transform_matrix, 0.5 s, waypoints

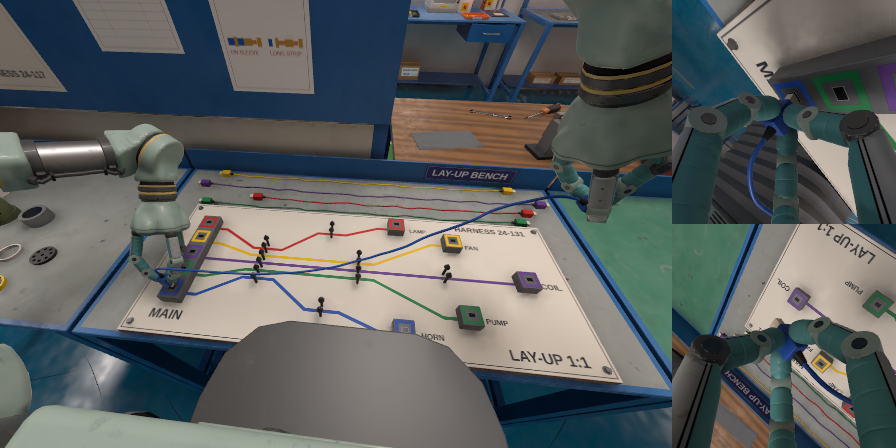R 367 -292 1121, 1 -49 -87, -1 87 -49, 10, tips 0 -8 144, 14 5 146, -15 5 146. L 326 371 892, -61 -3 -79, 79 -2 -61, 9, tips 0 8 143, 14 -4 145, -14 -5 145. Base. Camera 103 9 1340, 66 7 -75, 10 -99 0
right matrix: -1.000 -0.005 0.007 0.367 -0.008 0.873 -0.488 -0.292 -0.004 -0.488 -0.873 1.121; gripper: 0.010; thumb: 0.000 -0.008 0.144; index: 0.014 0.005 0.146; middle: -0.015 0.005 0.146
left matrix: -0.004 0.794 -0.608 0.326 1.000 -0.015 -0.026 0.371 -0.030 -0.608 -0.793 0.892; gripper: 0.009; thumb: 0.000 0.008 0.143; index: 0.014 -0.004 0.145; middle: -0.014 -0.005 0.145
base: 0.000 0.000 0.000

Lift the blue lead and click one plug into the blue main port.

right matrix: -1.000 -0.005 0.007 0.367 -0.008 0.868 -0.496 -0.282 -0.003 -0.496 -0.868 1.122; gripper: 0.000; thumb: 0.000 -0.004 0.142; index: -0.002 0.000 0.138; middle: 0.002 -0.001 0.137
left matrix: -0.003 0.794 -0.608 0.326 1.000 -0.016 -0.026 0.371 -0.031 -0.608 -0.793 0.879; gripper: 0.000; thumb: 0.000 0.002 0.140; index: -0.007 0.003 0.132; middle: 0.006 0.003 0.132
